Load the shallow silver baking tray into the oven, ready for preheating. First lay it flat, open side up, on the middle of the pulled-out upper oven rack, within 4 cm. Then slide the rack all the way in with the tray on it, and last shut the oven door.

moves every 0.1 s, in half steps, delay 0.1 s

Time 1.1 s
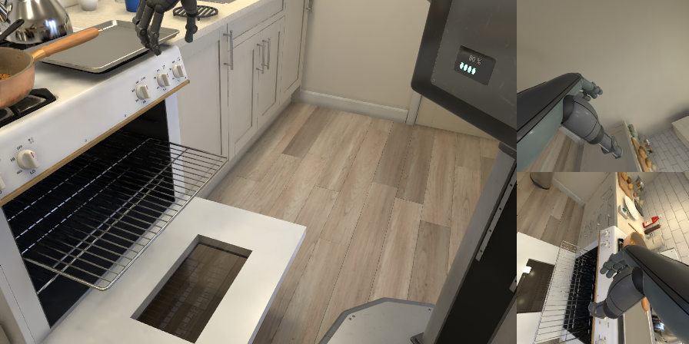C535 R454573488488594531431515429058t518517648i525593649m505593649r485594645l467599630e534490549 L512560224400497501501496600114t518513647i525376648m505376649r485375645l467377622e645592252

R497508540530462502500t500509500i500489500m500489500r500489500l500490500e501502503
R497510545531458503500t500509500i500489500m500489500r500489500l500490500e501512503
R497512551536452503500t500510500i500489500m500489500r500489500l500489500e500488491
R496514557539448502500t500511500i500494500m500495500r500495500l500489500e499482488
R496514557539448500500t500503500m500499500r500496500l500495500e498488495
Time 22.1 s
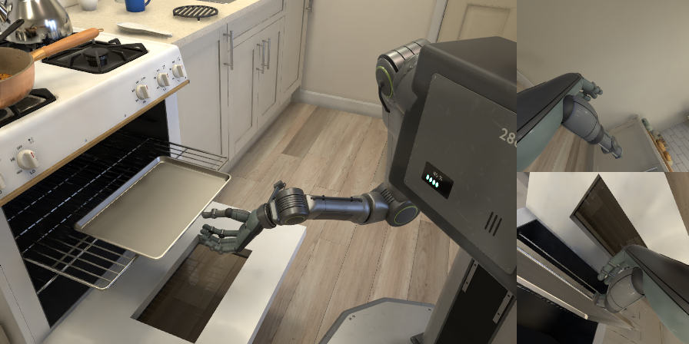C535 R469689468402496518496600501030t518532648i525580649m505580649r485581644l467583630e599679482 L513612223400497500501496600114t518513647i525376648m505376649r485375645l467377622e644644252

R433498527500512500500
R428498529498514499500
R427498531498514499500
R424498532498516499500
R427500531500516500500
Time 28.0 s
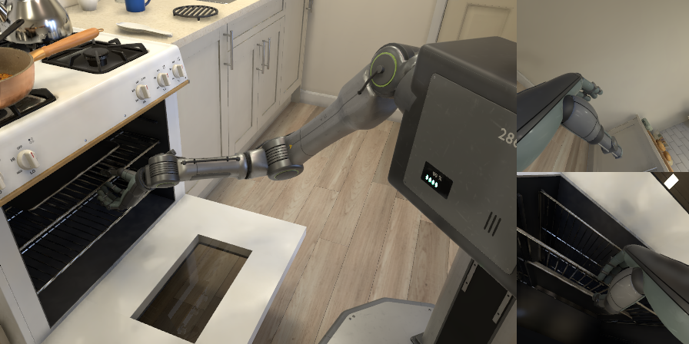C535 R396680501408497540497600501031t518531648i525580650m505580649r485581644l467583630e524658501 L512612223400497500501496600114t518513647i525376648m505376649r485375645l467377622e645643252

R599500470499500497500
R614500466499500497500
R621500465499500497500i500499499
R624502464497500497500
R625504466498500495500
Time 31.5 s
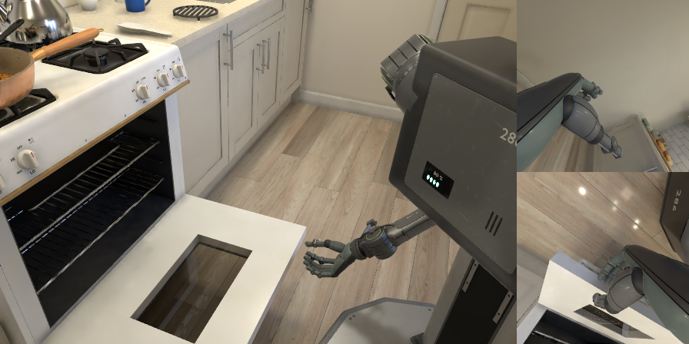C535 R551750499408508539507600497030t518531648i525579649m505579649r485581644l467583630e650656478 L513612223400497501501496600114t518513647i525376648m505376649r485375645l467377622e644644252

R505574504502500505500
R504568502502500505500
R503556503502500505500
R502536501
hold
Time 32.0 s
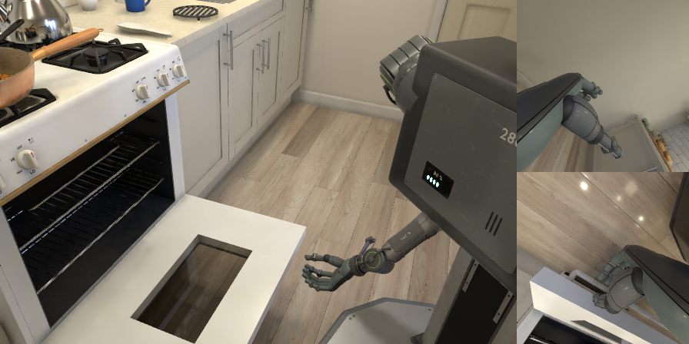C535 R551763500408503539503600499030t518531648i525579649m505579649r485581644l467583630e640663477 L513612223400497500501496600114t518513647i525376648m505376649r485375645l467377622e644644252

hold
hold
R489518506502502505500
R478538510504502511500
R466552513506500516500
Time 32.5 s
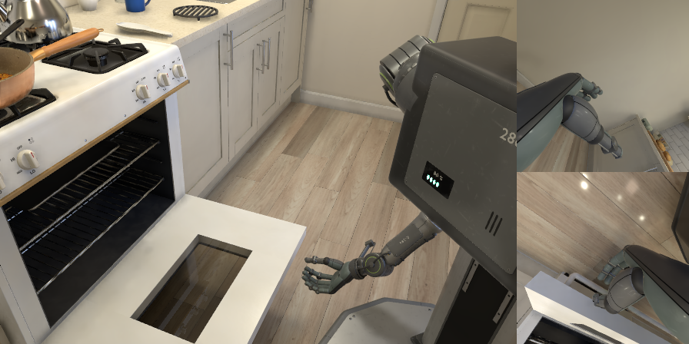C535 R550767501408500540500600500030t518531648i525579649m505579649r485581644l467583630e636666477 L513612223400497500501496600114t518513647i525376648m505376649r485375645l467377622e644644252

R463556514506500516500
R458552516506500516500
R450542519504502511500
R444530523503502508500
R440516526
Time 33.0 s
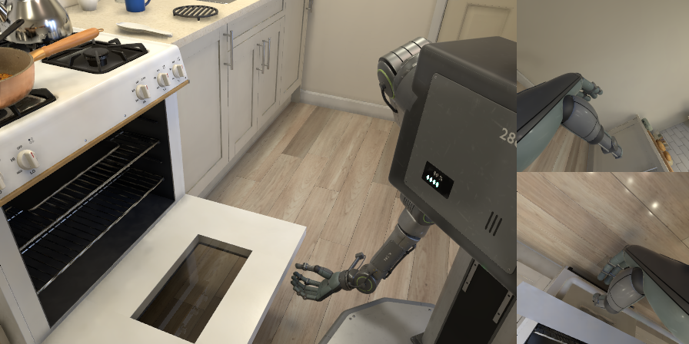C535 R541776504409489539490599505030t518531648i525579649m505579649r485581644l467583630e613676477 L513612223400497500501496600114t518513647i525376648m505376649r485375645l467377622e644644252

R443508525
R450502524
R461498520
R473488512
R484480506
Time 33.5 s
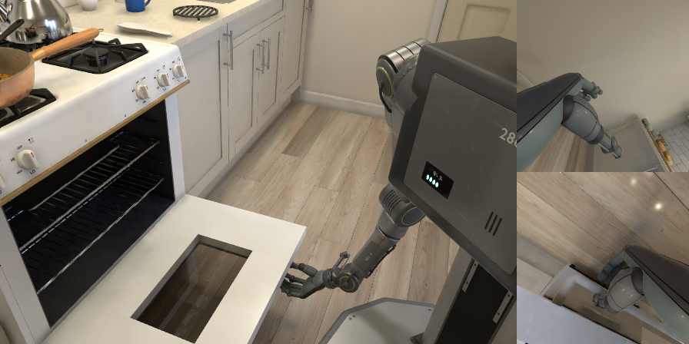C535 R529777509409487540488599505030t518531648i525579649m505579649r485581644l467583630e606678480 L513612223400497500501496600114t518513647i525376648m505376649r485375645l467377622e644644252

R497472503
R499468502
R502466501
R500460500
R499446502r500496500
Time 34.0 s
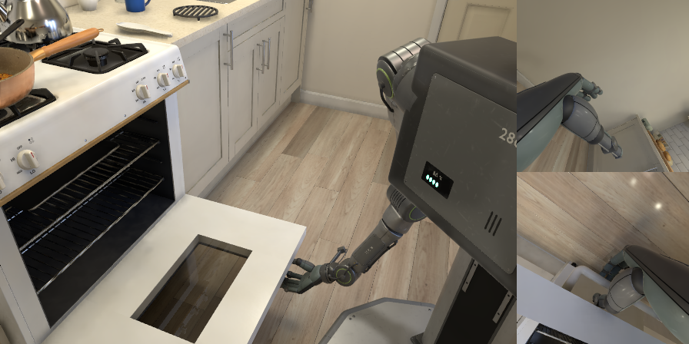C535 R529771509409488540489599505034t518531648i525583650m505583650r485584645l467583630e615675482 L513612223400497500501496600114t518513647i525376648m505376649r485375645l467377622e644644252

R499434502i499495500m500495499r500494500
R497420501t500499501i499497500m500497499r500497499
R494404504t500506499i500494498m500496498r501496499
R489388506t501513497i500491497m500495498r501495498
R481380509t500499500i500496499m500498499r500495499
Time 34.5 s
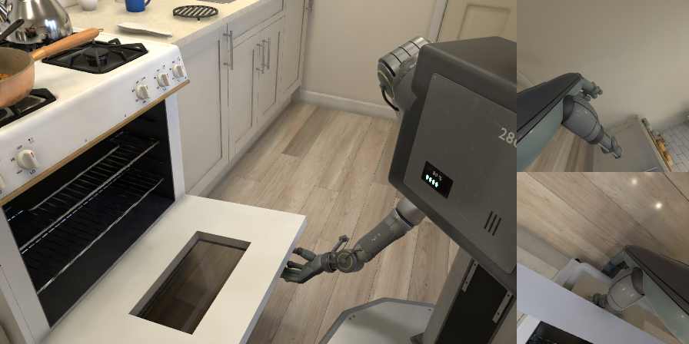C535 R528756510409489540490599505031t518534647i525583649m505582649r485585645l467586630e629667487 L513612223400497500501496600114t518513647i525376648m505376649r485375645l467377622e644644252

R475376511t500495501i500496500m500498500r500495499l501495500
R469376510r500495500l501494500
R463374514t500496501i500495500
R460376515t500495501i500495500r500499500l501491500
R455378517t500494501r500501500l501490500
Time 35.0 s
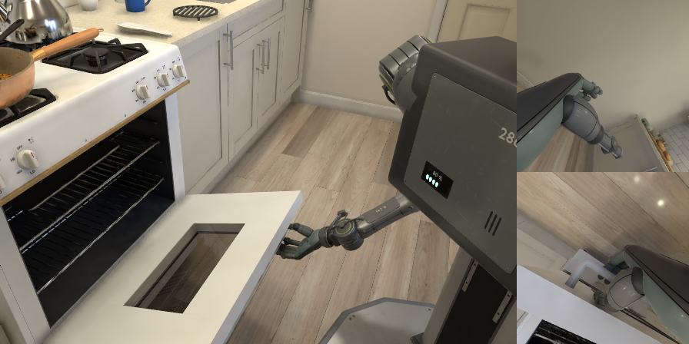C535 R522729512409488540490599506026t518537647i525581650m505579649r485579645l467588630e639658495 L512612223400497500501496600114t518513647i525376648m505376649r485375645l467377622e644644252

R450380519t500491502i500495499l501489500
R444382521t500489502r500501500l501490499
R441384524t499486502l500491499
R436388526t499484503i499500500
R430390528t499481503i500502500l500495500
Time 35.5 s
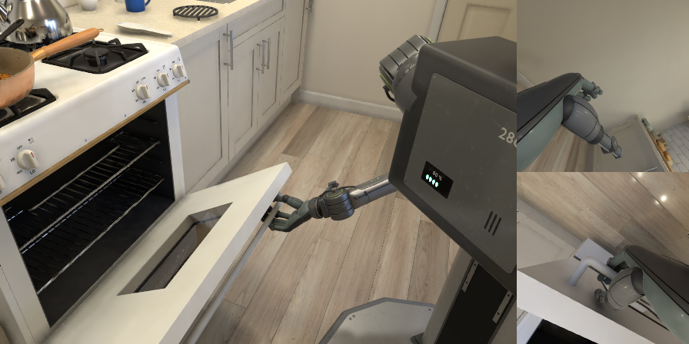C535 R512705517409488540490599506019t518541646i525576649m505579649r485580645l467580630e634652512 L512612223400497500501496600114t518513647i525376648m505376649r485375645l467377622e644644252

R424392532t499479504i500503500l500497500
R419396534t499476504l500499500
R414400536t499473504l499501500
R411404537t499471504l500504500
R406408539t499469504l500505500
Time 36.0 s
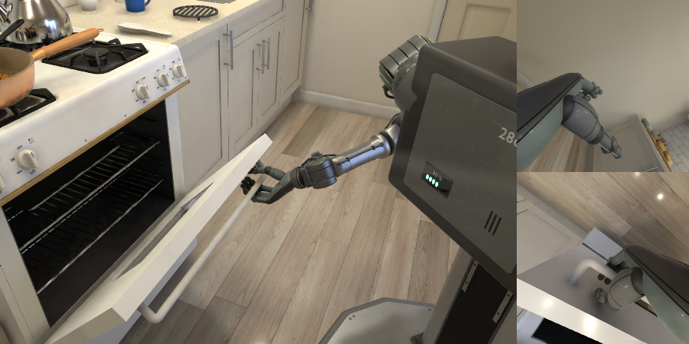C535 R496684524409489540490599504020t519542645i525579649m505579649r485580645l467577630e614641537 L513612223400497500501496600114t518513647i525376648m505376649r485375645l467377622e644644252

R402412542t499469504l500504500
R399418544501500503500t499472503
R396422545t498475502
R393428548t498481501
R392432550t498486501
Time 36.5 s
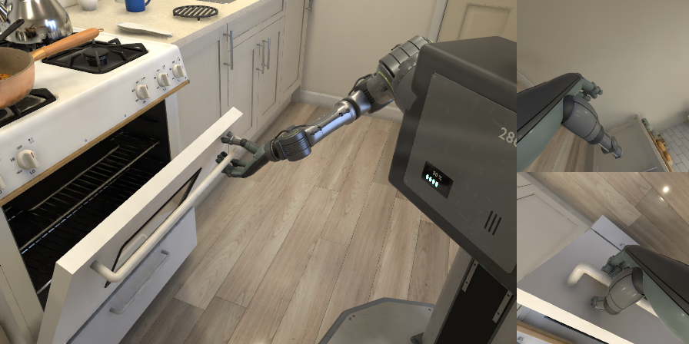C535 R473665533409488539489599505041t518520649i525579649m505579649r485580645l467582630e586621555 L512612223400497500501496600114t518513647i525376648m505376649r485375645l467377622e644644252

R389438551t498491501
R390444549t499496500
R400454547t499500500
R413464542t499503500
R426472537t499504500
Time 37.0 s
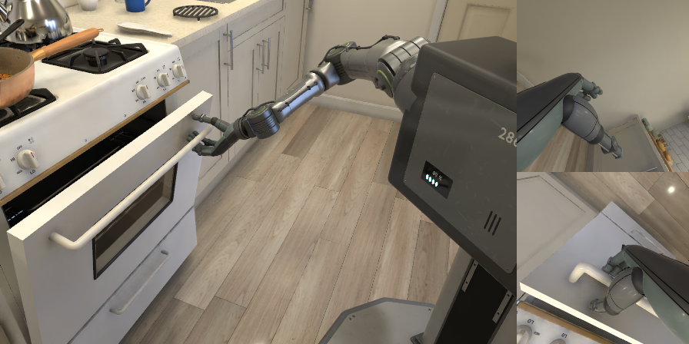C535 R452655543409487540489599505042t517520650i525579649m505579649r485580645l467582630e566606560 L512612223400497500501496600114t518513647i525376648m505376649r485375645l467377622e644644252

R436476530t500505500
R449482525t500506499
R460486521t500507499
R465488519t500507498
R468488518t501505499
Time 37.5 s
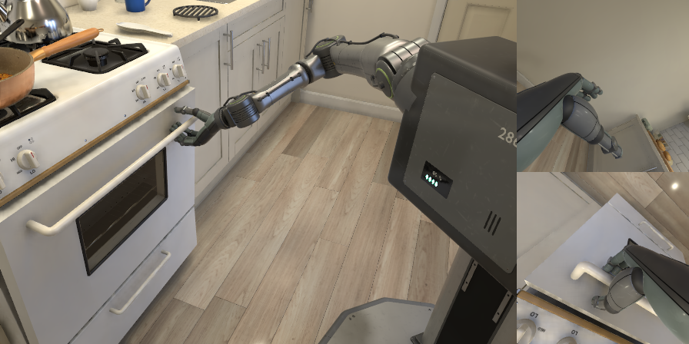C535 R442652547409488540489599505034t517528649i525580649m505579649r485580645l467582630e559604560 L512612223400497500501496600114t518513647i525376648m505376649r485375645l467377622e645644252

R468490518
R473492516i500499501
hold
R496496505
Ri500501500
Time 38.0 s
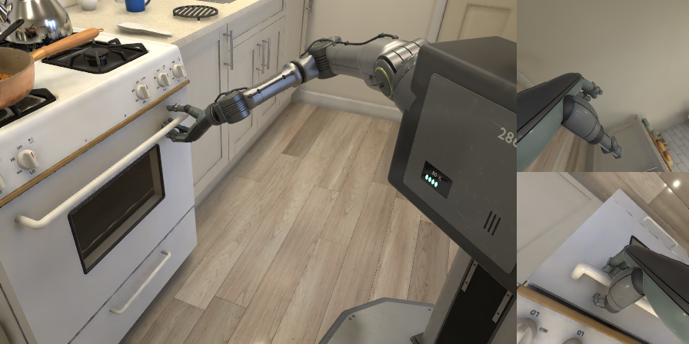C535 R437651549409488540489599504030t518532648i525579649m505579649r485580645l467582630e557604559 L513612223400497500501496600114t518513647i525376648m505376649r485375645l467377622e645644252

Ri500501500
hold
R501496503t500498500i500504500m500503500r500503500l500503500
R515496496t500494500i500508500m500506500r500506500l500506500
R534496487t500491500i500513500m500509500r500509500l500509500
R556498477t500489500i500512500m500510500r500510500l500510500
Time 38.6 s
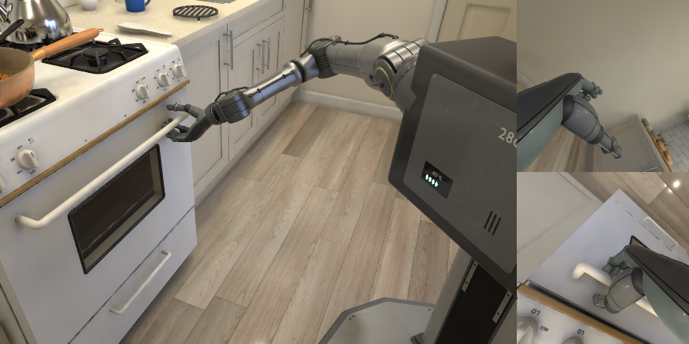C535 R438651549409488540489599505038t518528648i525584649m505584649r485584645l467586630e557603559 L512612223400497500501496600114t518513647i525376648m505376649r485375645l467377622e645644252

R572496471t500489500i500510500m500511500r500511500l501508500
R589496463t500489500i500508500m500511500r500511500l500511500
R600496457t500489500i500509500m500511500r500511500l500508501
R606496455t500489500i500510500m500511500r500511500l500509500
R600496457t500492500
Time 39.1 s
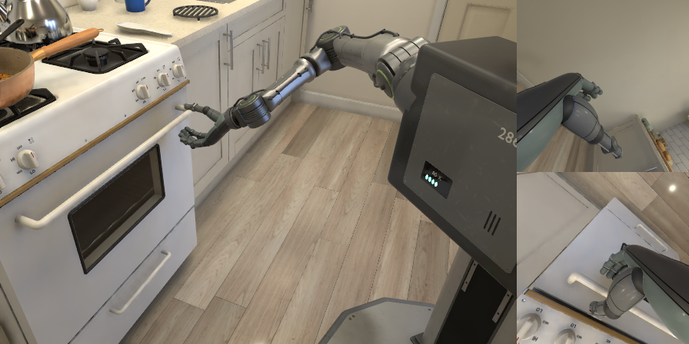C535 R456651541409488539489599505072t518511648i525601649m505601649r485602645l467603630e566596562 L513612223400497500501496600114t518513647i525376648m505376649r485375645l467377622e645644252

R584496465l500503499
R560496474l500503499
R533496486
R513498495
hold
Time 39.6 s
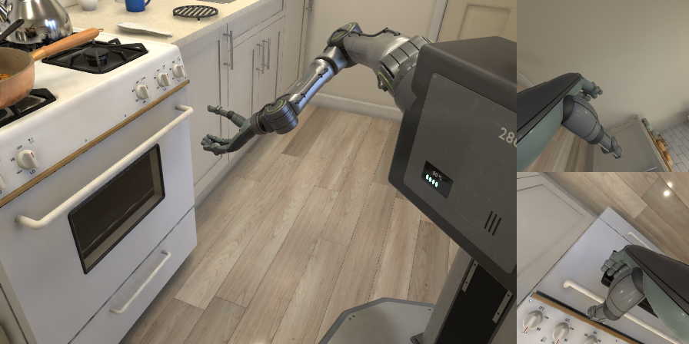C535 R470650535409488540489599505084t518505648i525606649m504606649r485607645l467609629e572596563 L513612223400497500501496600114t518513647i525376648m505376649r485375645l467377622e645644252

hold
hold
hold
hold
R503498499
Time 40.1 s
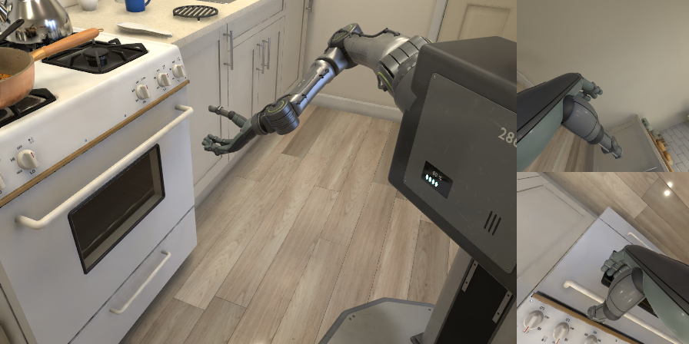C535 R470650535409488540489599505084t518505648i525606649m504606649r485607645l468609629e572596563 L512612223400497500501496600114t518513647i525376648m505376649r485375645l467377622e644644252

hold
hold
hold
hold
hold
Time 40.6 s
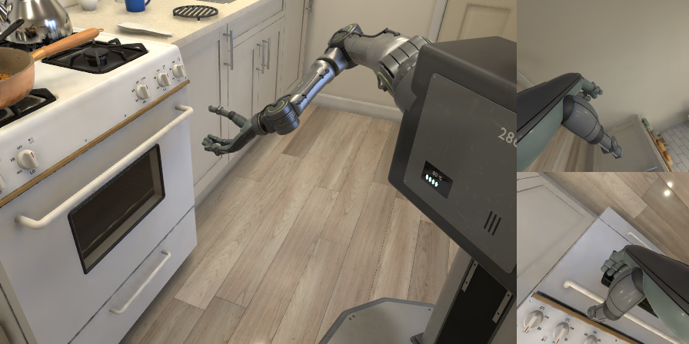C535 R470650535409488540489599505084t518505648i525606649m504606649r485607645l468609629e572597563 L513612223400497500501496600114t518513647i525376648m505376649r485375645l467377622e645644252

done
